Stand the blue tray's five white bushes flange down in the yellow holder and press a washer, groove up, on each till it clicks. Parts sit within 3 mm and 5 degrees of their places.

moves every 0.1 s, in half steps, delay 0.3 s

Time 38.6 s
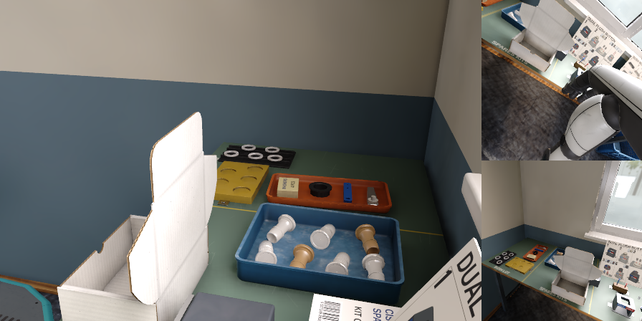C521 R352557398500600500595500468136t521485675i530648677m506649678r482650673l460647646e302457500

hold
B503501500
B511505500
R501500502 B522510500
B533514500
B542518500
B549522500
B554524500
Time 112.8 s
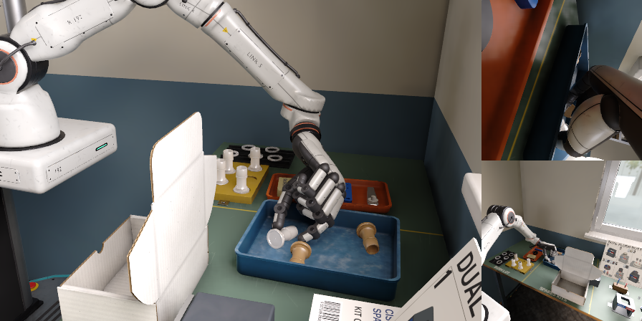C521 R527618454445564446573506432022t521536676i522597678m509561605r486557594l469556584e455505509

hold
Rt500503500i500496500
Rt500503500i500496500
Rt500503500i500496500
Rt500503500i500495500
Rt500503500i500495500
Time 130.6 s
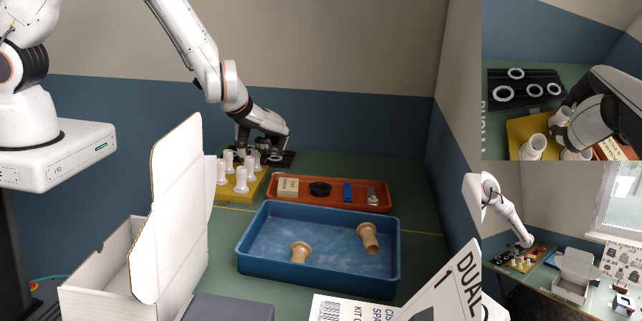C521 R511613533493597522582493556009t522544676i522588678m509562599r486558588l470556580e426473503

R497538502
Ri500498499
R497532505
R495520507
R495510507
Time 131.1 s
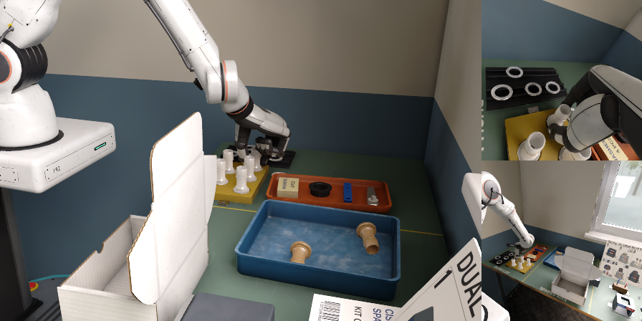C521 R511614532493597521583494556008t525546675i522589678m509562597r486559586l469557578e427473503

R497498505
R497494502
hold
Rt501503499
Rt501504499
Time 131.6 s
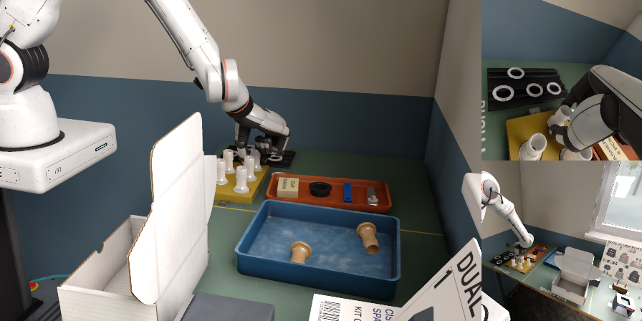C521 R510613533493597521582494556009t522545676i522588678m509562597r486559586l469557578e426473503

hold
Rt500501500i500499500
Rt500499500i500499500
Rt500499500i500501500
Rt500498500i500502500
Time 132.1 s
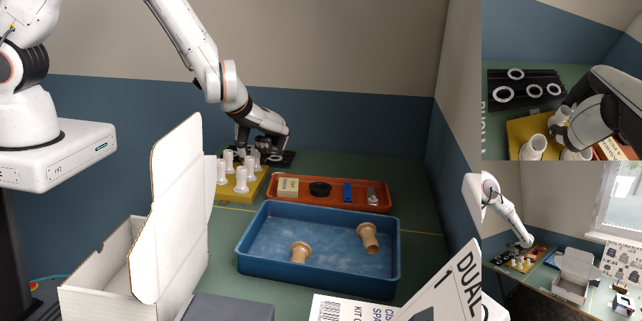C521 R510613533494597522582493556009t522545676i522588677m509562597r486559586l469557578e426473503

Rt500498500i500503500
Rt500497500i500503500
Rt500494500i500506500m500500503r500500503l500500502
Ri499506500m500499505r500498504l501498504
Rt500496500m500499505r500498504l501498504
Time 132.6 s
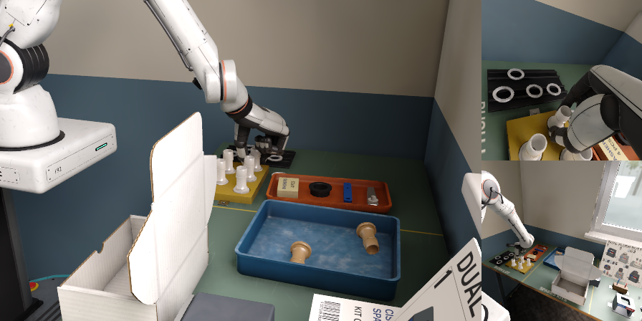C521 R510613533494597522582492556013t522542676i522590678m509562597r486559586l469557578e426473503

Rm500500503r500500503l501499503
R497476500498500501500m500500503r500500503l500500502
R497438500500498503500l500501502
R500418503497496505500m500500502
R502426506490494510500r500500501
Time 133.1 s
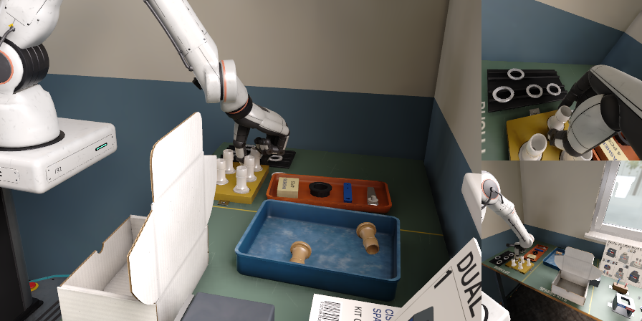C521 R510613533493597522582493556022t522536676i522597678m509561603r486557592l470555583e426473503

R526448507483494508500
R568472505476496501500
R588494502474500493500
R582510501478504484500
R554512501485504484500
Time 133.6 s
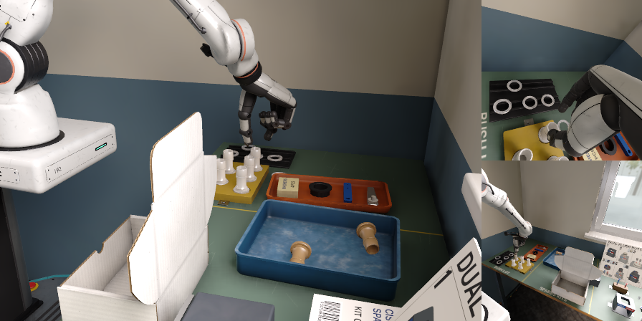C521 R512597534488598515581500559022t522536676i522597678m509561605r486557594l469556585e417467506

R523504500491502489500
hold
hold
hold
hold
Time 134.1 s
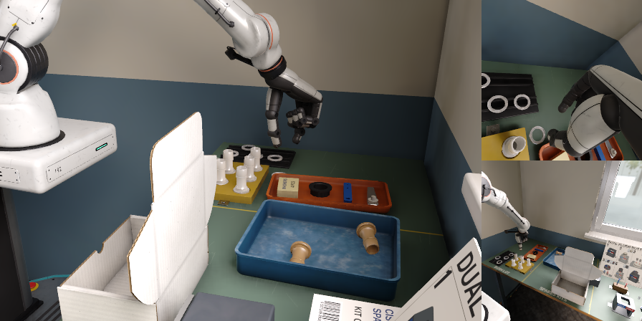C521 R530598534497600498582504557022t522536676i522597678m509561605r486557594l469556585e424471510

hold
R496500498
hold
hold
hold
Rt500498501i500503501
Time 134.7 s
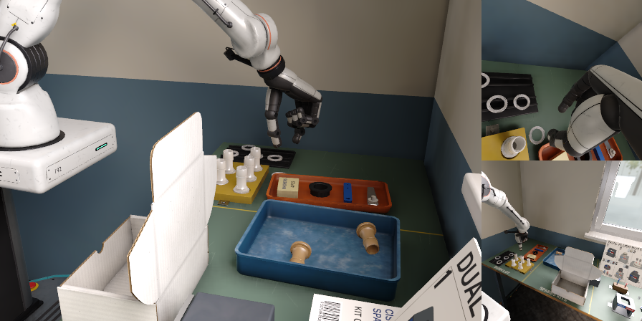C521 R530598534497600498582503557022t522536676i522597678m509561605r486557594l469556585e424471510

Rt499488503i499515503
Rt499470502i499533502
Rt500459499i500537499
Rt501463496i501533495
Rt501478496
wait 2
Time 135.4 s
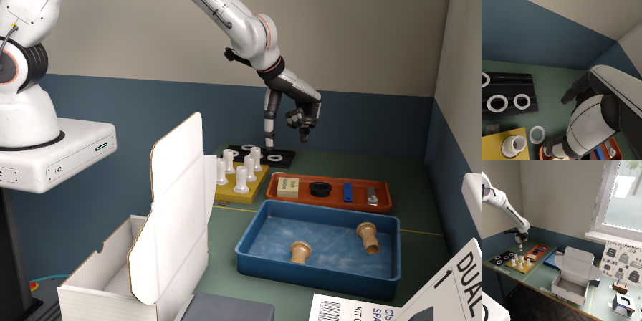C521 R530598534497600498582503557068t521507679i521630680m509561605r486557594l469556585e424471510

Ri500501500
Rt500499500
hold
Rt500512501i500487502
Rt500513502i500481502
Rt500511501i500484501
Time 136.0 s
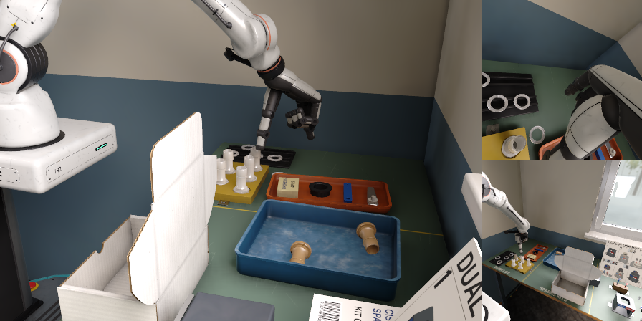C521 R530598534497600498582503557100t522484675i521649676m509561605r486557594l469556585e424471510

Rt500510500i500488500
Rt500511500i500488500
Rt500511500i500488500
Rt500511500i500488497
Rt500510500i500488489
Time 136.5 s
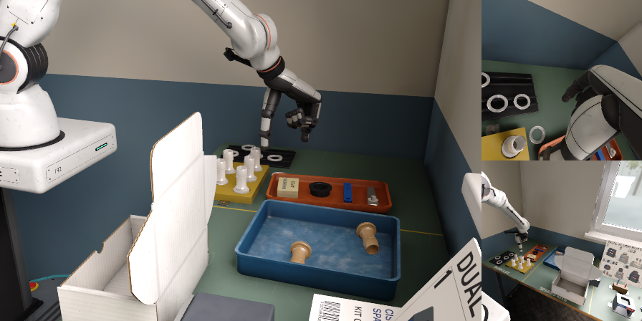C521 R530598534497600498582503557074t522499677i522628678m509561605r486557594l469556585e424471510

Rt500510500i501488482
Rt500509496i502489483
Rt500509489i502490490
Rt501511481i502490497
Rt501508483i501490499
